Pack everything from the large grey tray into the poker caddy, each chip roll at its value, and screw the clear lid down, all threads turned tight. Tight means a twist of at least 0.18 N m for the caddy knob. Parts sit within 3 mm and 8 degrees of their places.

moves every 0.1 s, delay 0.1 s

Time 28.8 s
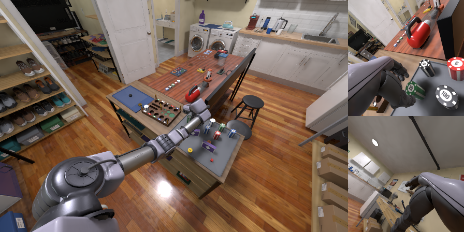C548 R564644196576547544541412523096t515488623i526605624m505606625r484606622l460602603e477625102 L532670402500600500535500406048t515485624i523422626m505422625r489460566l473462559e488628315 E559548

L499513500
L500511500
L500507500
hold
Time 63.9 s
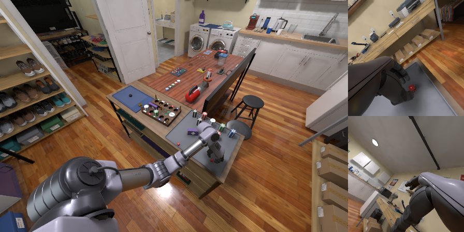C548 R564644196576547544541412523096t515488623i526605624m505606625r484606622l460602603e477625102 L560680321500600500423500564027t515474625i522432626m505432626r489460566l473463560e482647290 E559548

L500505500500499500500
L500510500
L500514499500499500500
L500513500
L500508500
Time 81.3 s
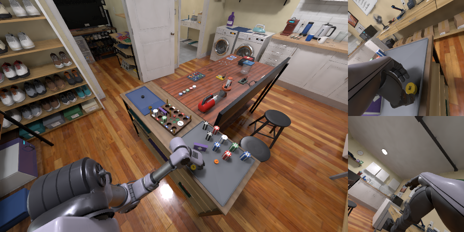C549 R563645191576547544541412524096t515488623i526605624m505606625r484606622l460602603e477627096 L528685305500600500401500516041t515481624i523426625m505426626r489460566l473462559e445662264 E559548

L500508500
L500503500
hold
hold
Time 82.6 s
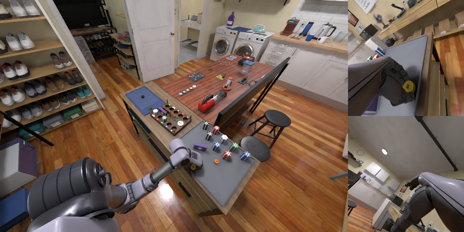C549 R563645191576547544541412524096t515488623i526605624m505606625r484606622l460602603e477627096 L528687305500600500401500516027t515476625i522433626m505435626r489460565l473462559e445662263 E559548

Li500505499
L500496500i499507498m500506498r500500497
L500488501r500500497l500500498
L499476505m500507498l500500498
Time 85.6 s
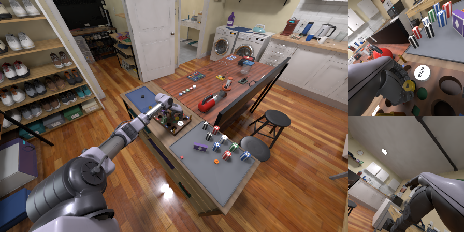C549 R563645191576547544541412524096t515488623i526605624m505606625r484606622l460602603e477627096 L505678397500600500402500481025t515474624i522433626m505435626r488457556l472460551e438628327 E559548

hold
L503501499
L504501499
L504501499
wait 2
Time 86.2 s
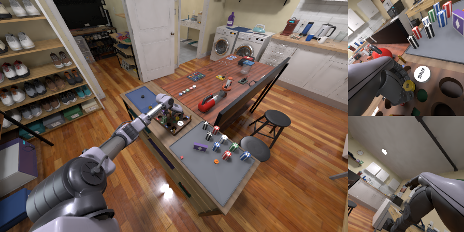C549 R563645191576547544541412524096t515488623i526605624m505606625r484606622l460602603e477627096 L507678397500600500402500481025t515474624i522433626m505435626r488457556l472460551e439628326 E559548

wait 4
L500501500
L500503500
hold
L501501500
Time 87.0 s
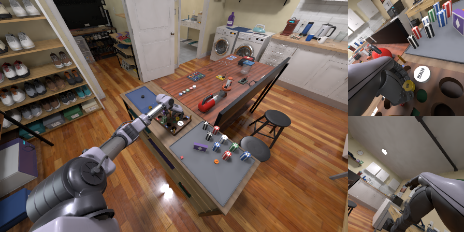C549 R563645191576547544541412524096t515488623i526605624m505606625r484606622l460602603e477627096 L507679397500600500402500481025t515474624i522433626m505435626r488457556l472460551e439628326 E559548

L500500501
hold
L499500500
L499500499
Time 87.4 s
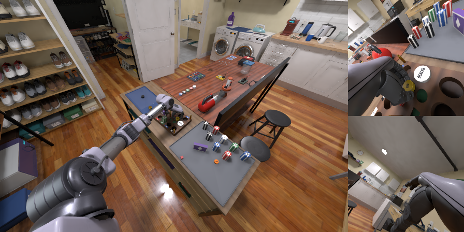C549 R563645191576547544541412524096t515488623i526605624m505606625r484606622l460602603e477627096 L507679397500600500402500481025t515474624i522433626m505435626r488457556l472460551e440628326 E559548

hold
L500500499
hold
L501501499
L501501500
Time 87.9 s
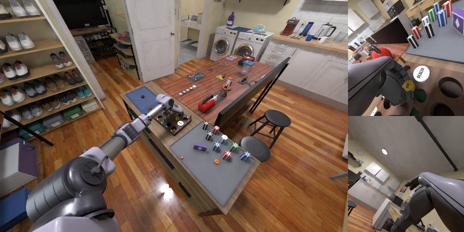C549 R563645191576547544541412524096t515488623i526605624m505606625r484606622l460602603e477627096 L506679397500600500402500481025t515474624i522433626m505435626r488457556l472460551e439629326 E559548

hold
L501500501
L500500501
hold
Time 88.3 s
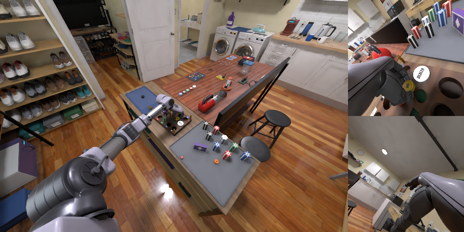C549 R563645191576547544541412524096t515488623i526605624m505606625r484606622l460602603e477627096 L507680397500600500402500481025t515474624i522433626m505435626r488457556l472460551e440629326 E559548

L499501500
hold
hold
hold
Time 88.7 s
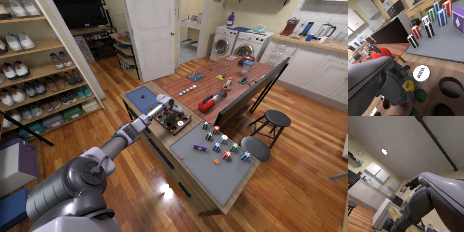C549 R563645191576547544541412524096t515488623i526605624m505606625r484606622l460602603e477627096 L507680397500600500402500481025t515474624i522433626m505435626r488457556l472460551e440629326 E559548

L500499500t500494499i500503499m500503499
Lt500499500i500501500m500501500
Lt500501500i500499500m500499500
Li500499500
Lt500501500i500499500m500499500
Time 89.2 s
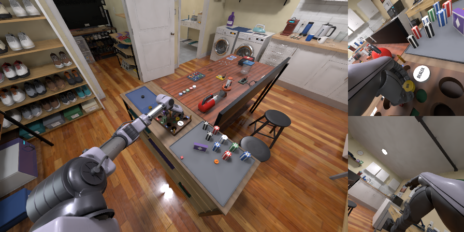C549 R563645191576547544541412524096t515488623i526605624m505606625r484606622l460602603e477627096 L507680397500600500402500481029t514476624i522432626m505433626r488457556l472460551e440629326 E559548

Li500499500m500499500
Lt500505500i500495500m500494500r500500501
L500499500t500506500i501494500m500492500r500502505l500501504
L500493500t501504500r500501505l501503505
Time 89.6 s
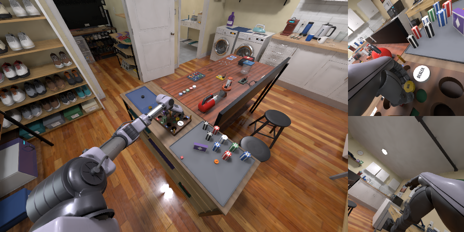C549 R563645191576547544541412524096t515488623i526605624m505606625r484606622l460602603e477627096 L507680397500600500402500481037t514480624i523428626m505428626r488458557l472460551e440629326 E559548

L500488500r500501505l501502506
L500490500r500501505l500501505
Lr500501505
Lt500499500m500501499l500500502
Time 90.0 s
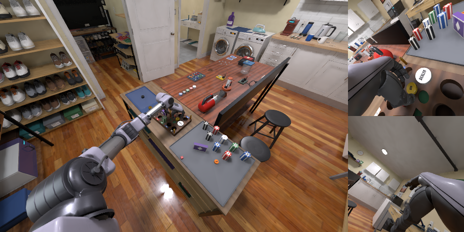C549 R563645191576547544541412524096t515488623i526605624m505606625r484606622l460602603e477627096 L507676397500600500402500481041t515481624i523425626m505425626r489460564l473462558e438628327 E559548

hold
hold
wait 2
L501493498500499500500t500496500i500505500m500503500
L502487496500498500500t500495500i499506500m500505500
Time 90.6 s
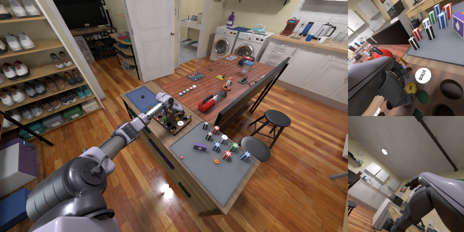C549 R563645191576547544541412524096t515488623i526605624m505606625r484606622l460602603e477627096 L507675396500600500402500480038t515480624i523426626m505427625r489460566l473462559e438628327 E559548

L507485488500494500500
L513489478500489500500t500496499i500503499m500502500
L522492464500482500500t500499500i500500499
L528494453500477500500
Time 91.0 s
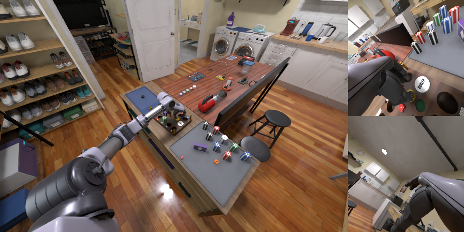C549 R563645191576547544541412524096t515488623i526605624m505606625r484606622l460602603e477627096 L513670386500600500407500462029t515475624i522432625m505431625r489460566l473462559e433631323 E559548

L533494447500474500500i500499500
L535493443499472500500
L536493442499471500500
L536493442500470500500
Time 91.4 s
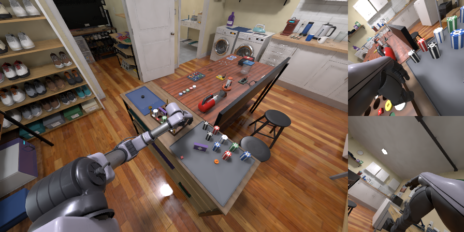C549 R563645191576547544541412524096t515488623i526605624m505606625r484606622l460602603e477627096 L525667366500600500425500433030t515475624i522431625m505431625r489460566l473462559e444648305 E559548

L536493442500471500500
L535494442500471501500
L532497447499474501500
L529501454499478501500
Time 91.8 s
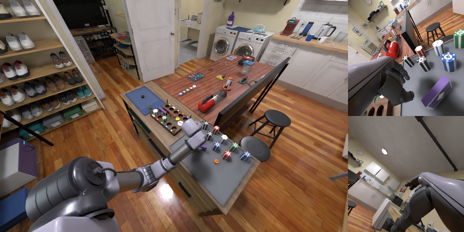C549 R563645191576547544541412524096t515488623i526605624m505606625r484606622l460602603e476627096 L538665343502600500458501409030t515475624i522431625m505431625r489460566l473462559e473655274 E559548

L519508470500486502500
L510514484500493502500
L503513495500498501500
hold
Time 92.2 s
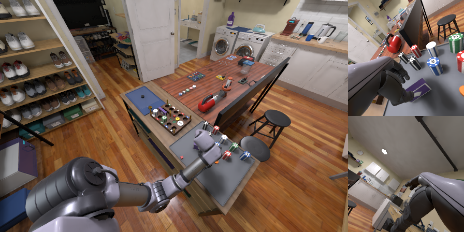C549 R563645191576547544541412524096t515488623i526605624m505606625r484606622l460602603e477627096 L543669335500600500471500404030t515475624i522431625m505431625r489460566l473462559e480654263 E559548

hold
L500500500500500500500
hold
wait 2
L499505501
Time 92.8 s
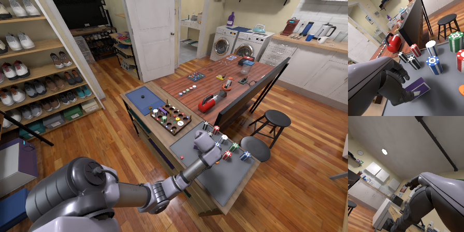C549 R563645191576547544541412524096t515488623i526605624m505606625r484606622l460602603e477627096 L543669335500600500471500404030t515475624i522431625m505431625r489460566l473462559e480654263 E559548

L498510502
L498514501
L499513500
L500509500
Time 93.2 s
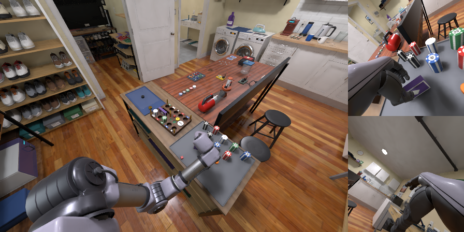C549 R563645191576547544541412524096t515488623i526605624m505606625r484606622l460602603e477627096 L543675335500600500471500404030t515475624i522431625m505431625r489460566l473462559e477655263 E559548

L500504500
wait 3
Lt500498500m500501500
Lt500495500i500503500m500504500
Lt500495500
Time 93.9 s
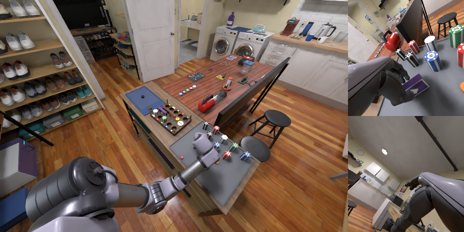C549 R563645191576547544541412524096t515488623i526605624m505606625r484606622l460602603e477627096 L543675335500600500471500404028t515474624i522431625m505431625r489460566l473462559e477655262 E559548

Lt500495500i500503500m500504500
Lt500496500i500504500m500504500
Lt500496500m500504500
Lt500496500i500504500m500505500
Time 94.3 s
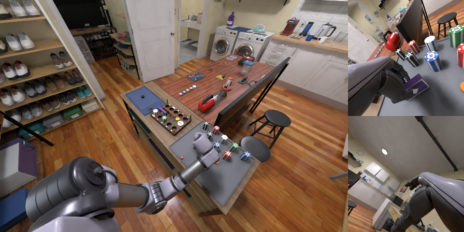C549 R563645191576547544541412524096t515488623i526605624m505606625r484606622l460602603e477627096 L543675335500600500471500404017t515468625i522436625m505437625r489460566l473462559e477655262 E559548

Lt499500500i500504500m500499500
Lm500499500
Lt500494498i500501500m500503499
Lt501486496i500503499m500507498r500500498l500500498
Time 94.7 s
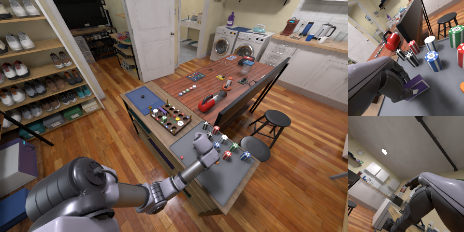C549 R563645191576547544541412524096t515488623i526605624m505606625r484606622l460602603e477627096 L543675335500600500471500404016t515468625i522438625m505437625r489460566l473462559e477655262 E559548

Lt502481494i500506498m500509497r500500497
L500499500i499507497l500500497
L500491500i499508497m500509496r500500497
L500481500r500500497l500500498
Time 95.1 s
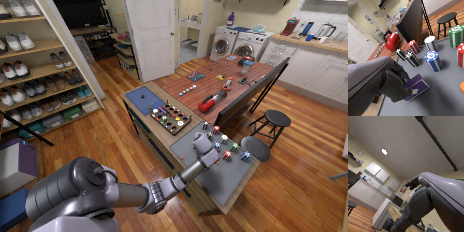C549 R563645191576547544541412524096t515488623i526605624m505606625r484606622l460602603e477627096 L543674335500600500471500404013t515466624i522438625m505438625r489460562l473462556e477655263 E559548

L500468501l500500498
L499458503r500500497l500500498
L494453510500501500500
L488454518500503500500r500499497l500499498
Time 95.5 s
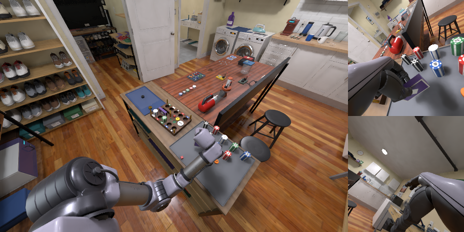C549 R563645191576547544541412524096t515488623i526605624m505606625r484606622l460602603e477627096 L541656337501600500470501405013t515466624i522438625m505438625r489460558l473462554e483652267 E559548

L478462531500505500500
L470474541499507500500
L463485550500508501500r500499499l500499499
L461491554500509501500
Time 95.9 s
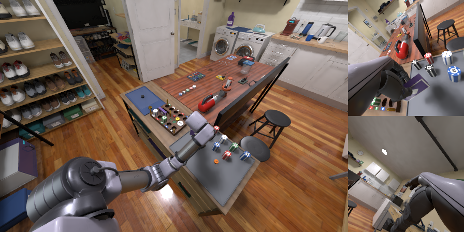C549 R563645191576547545541412524096t515488623i526605624m505606625r484606622l460602603e477626096 L531647352500600500462500407013t515466624i522438625m505438625r488458557l473461552e473650290 E559548

L461496554500509500500
L461496554500509499500t503483495r500499499l500499499
L460496555500509499500
L461495554500509499500
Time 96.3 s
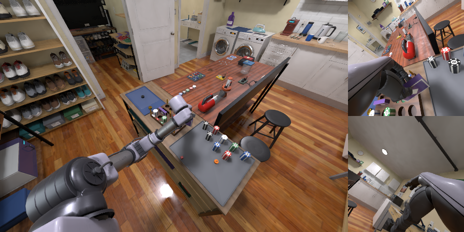C549 R563645191576547545541412524096t515488623i526605624m505606625r484606622l460602603e477626096 L515645374500600500450500413013t516466625i522438625m505438625r488457556l472460551e443639316 E559548

L461496554500509499500
L461496555500508499500
L460496556500508499500
L461496555500509499500
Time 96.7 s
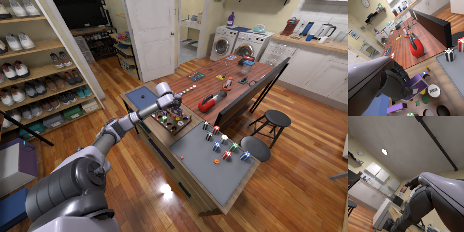C549 R563645191576547545541412524096t515488623i526605624m505606625r484606622l460602603e477626096 L499644396499600499440499420013t516466625i522438625m505438625r488457555l472460551e421618330 E559548

L461499554501509499500
L464504551501508499500
L471516542501506499500
L478527532501505500500
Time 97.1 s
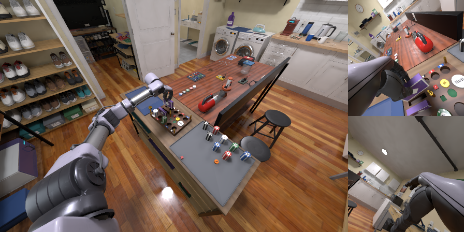C549 R563645191576547544541412524096t515488623i526605624m505606625r484606622l460602603e477627096 L485645416500600499431500427013t516466625i522438625m505438625r488457555l472460551e421610334 E559548

L487535519501503500500
L493535510
L497534504
L500529501
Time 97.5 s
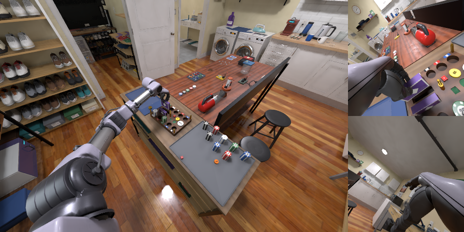C549 R563645191576547544541412524096t515488623i526605624m505606625r484606622l460602603e477627096 L481658422501600500429500430013t516466625i522438625m505438625r488457555l472460551e427615333 E559548

L501523500
L500515500
L500507500
hold
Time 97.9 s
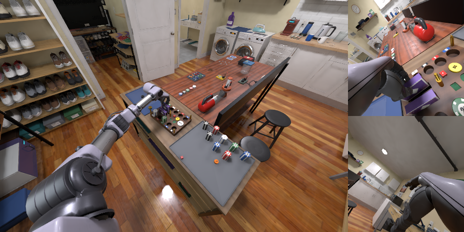C549 R563645191576547544541412524096t515488623i526605624m505606625r484606622l460602603e477627096 L481665422500600500429500429013t516466625i522438625m505438625r488457555l472460551e429618332 E559548

Lt501483494
hold
hold
hold
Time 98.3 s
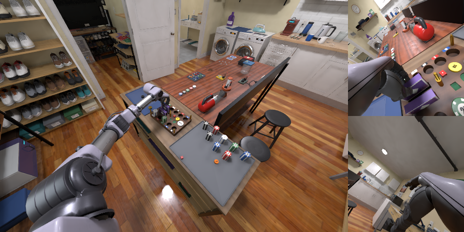C549 R563645191576547544541412524096t515488623i526605624m505606625r484606622l460602603e477627096 L481666422500600500429500429013t515466625i522438625m505438625r488457555l472460551e429618332 E559548

hold
L500500500500501500500
L500501500500502500500
L500501500500502500500
L500501500500502500500
L500501500500502500500
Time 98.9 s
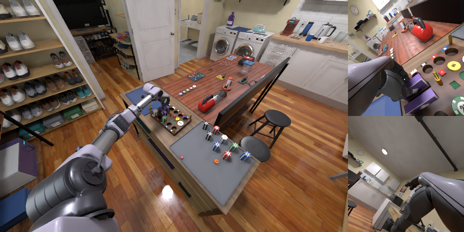C549 R563645191576547544541412524096t515488623i526605624m505606625r484606622l460602603e477627096 L481666421500600500427500431013t515466625i522438625m505438625r488457555l472460551e429618332 E559548

L500502500
L500504499500501500500
L500505500
L500504500
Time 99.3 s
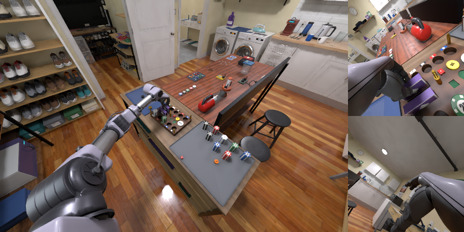C549 R563645191576547544541412524096t515488623i526605624m505606625r484606622l460602603e477627096 L481668421500600500426500432013t515466625i522438625m505438625r488457555l472460551e430618332 E559548

hold
hold
hold
L500506500
L500512500
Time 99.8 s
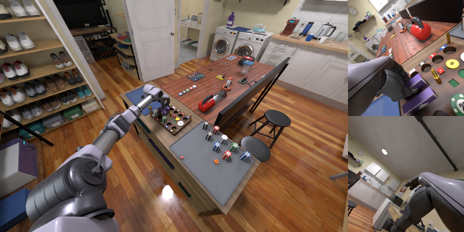C549 R563645191576547544541412524096t515488623i526605624m505606625r484606622l460602603e477627096 L481669421500600500426500432013t515466625i522438625m505438625r488457555l472460551e430619332 E559548

L500515500
L500513500
L500507500
hold
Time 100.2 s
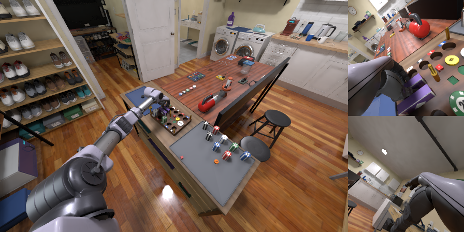C549 R563645191576547544541412524096t515488623i526605624m505606625r484606622l460602603e477627096 L481674421501600500426500432013t515466625i522438625m505438625r488457555l472460551e432620331 E559548

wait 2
L500500500
Lt500492498i500504499m500505499
Lt501500500i500501500m500501500
Lt500501500i500499500m500499500
hold
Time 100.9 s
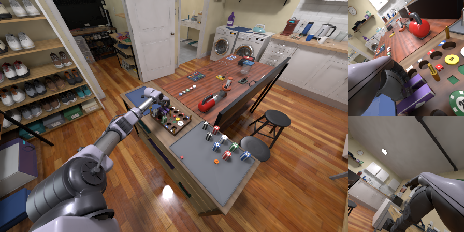C549 R563645191576547544541412524096t515488623i526605624m505606625r484606622l460602603e477627096 L481674421500600500426500432015t516467625i522437625m505438626r488457555l472460551e432620331 E559548

Lt500500499i500499500m500499500
Lt500501500i500499500m500499500
L500498500t500503500i500496500m500496500
L500494500t500504500i500497500
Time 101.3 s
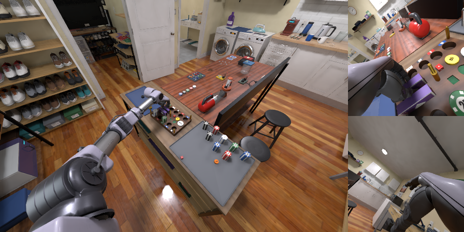C549 R563645191576547544541412524096t515488623i526605624m505606625r484606622l460602603e477627096 L481674421500600500426500432018t516468625i522435625m505436626r488457555l472460551e432620331 E559548

L500491500t500502500m500498500
L500490501i500501500m500501500
L500492500i500502500
Lt500501500r500502505l500501504
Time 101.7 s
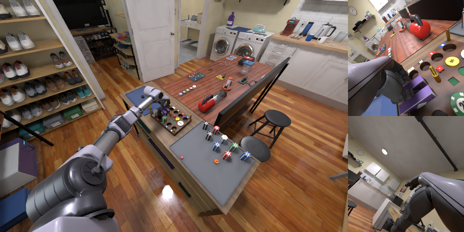C549 R563645191576547544541412524096t515488623i526605624m505606625r484606622l460602603e477627096 L481670421500600500426500432023t515471625i522433625m505434626r488457555l472460551e431619331 E559548

Lr500501505l501503505
L500500500r500501505l501502506
Lr500501505l500501504
Li500499500r500501505l500500503
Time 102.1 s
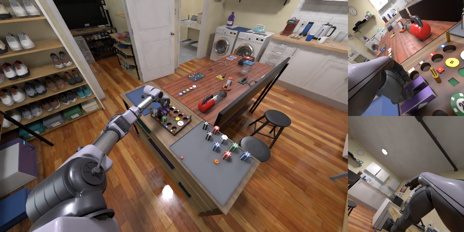C549 R563645191576547544541412524096t515488623i526605624m505606625r484606622l460602603e477627096 L481670421500600500426500432022t515472625i522435625m505434625r488459561l473462557e430619332 E559548

L500499500r500501504l500500502
L500495500
L500491500
L500488500
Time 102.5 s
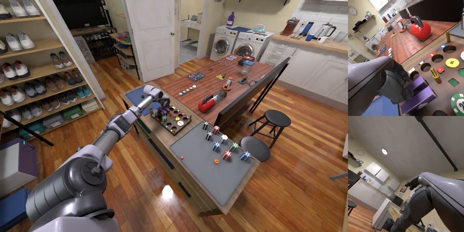C549 R563645191576547544541412524096t515488623i526605624m505606625r484606622l460602603e477627096 L482668421500600500426500432023t515472625i522434625m505434625r489460566l473462559e430618332 E559548

L500488500
hold
L500497500
hold
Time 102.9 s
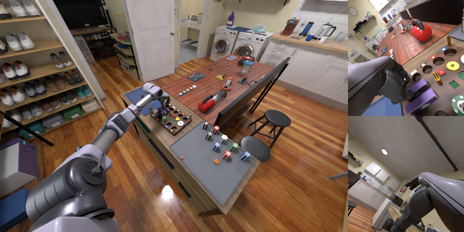C549 R563645191576547544541412524096t515488623i526605624m505606625r484606622l460602603e477627096 L481665421500600500426500432023t515472625i522434625m505434625r489460566l473462559e429617332 E559548

hold
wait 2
R500499500 L500499500
R500496500e500496500 L500496500e501496500
R500490500e500490500 L500491500e501490500
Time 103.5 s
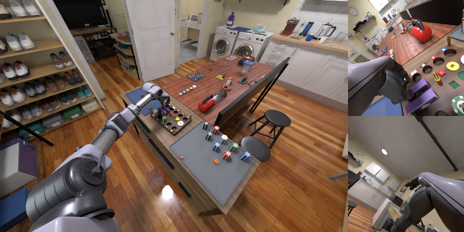C549 R563645191576547544541412524096t515488623i526605624m505606625r484606622l460602603e477626096 L481664421500600500426500432023t515472625i522434625m505434625r489460566l473462559e428617332 E559548

R500485500e500484500 L500485500e501485500
R500481500e500481500 L500481500e501481500
R500477500e500478499 L500477500e500478500
R500473500e501476498 L500473500e499476501
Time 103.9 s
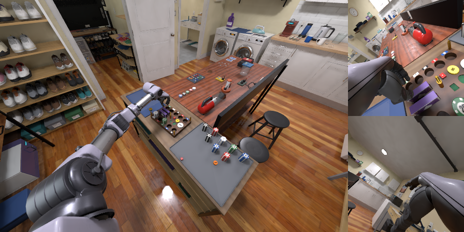C548 R569637197575547546540412525096t515488623i526605624m505606625r484606622l460602603e485620100 L482656426500600500428500431023t515472625i522434625m505434625r489460566l473462559e431610335 E559548

R500474500e501477499 L500473500e499476501
R500476500e500478500 L500476500e500477500
R500478500e500478500 L500478500e500478500
R500478500e500478500 L500479500e500479500
